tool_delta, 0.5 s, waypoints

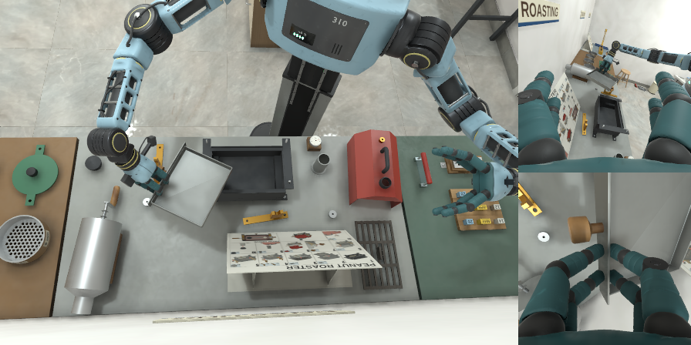R -213 950 307, 36 92 -16, 84 -40 -38, 1, tips 19 -7 130, 19 10 131, -19 10 131, -19 -7 130. L 446 671 240, -100 7 0, -2 -32 95, 112, tips 19 66 131, 19 -66 131, -19 -66 131, -19 66 131. Base. Camera 2026, 7 93 35, 100 -8 0

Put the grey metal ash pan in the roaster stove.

R499497499499500500499t500518490i500468479m500469480r500526484 L501500504500500500500 B488530468
